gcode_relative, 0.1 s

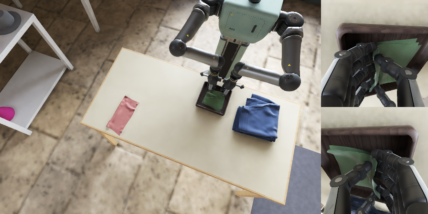R 371 -47 37, 28 10 -95, -96 2 -28, 2, tips 0 -13 144, 23 4 145, 0 7 147, -23 2 146. L 369 53 37, 28 -10 -95, 96 2 28, 1, tips 0 10 143, 23 -4 145, 0 -9 147, -23 -2 145. Base. Camera 1149 -75 1443, -34 -17 -93, -38 92 -3

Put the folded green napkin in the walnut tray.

T1 G91 G1 X-0.5 Y-0.2 Z1.7 A0.0 B0.0 C0.0 S24.3
T1 M100 (thumb) 0.0 -1.7 0.8
T1 M100 (index) 0.0 1.2 1.0
T1 M100 (middle) 0.0 1.2 0.5
T1 M100 (ring) 0.0 7.5 0.9
T2 G91 G1 X-0.8 Y0.0 Z1.6 A0.1 B0.6 C0.0 S24.7
T2 M100 (thumb) 0.0 1.4 -0.5
T2 M100 (index) 0.0 -4.1 0.0
T2 M100 (middle) 0.0 -1.3 -0.7
T2 M100 (ring) 0.0 -6.4 0.9
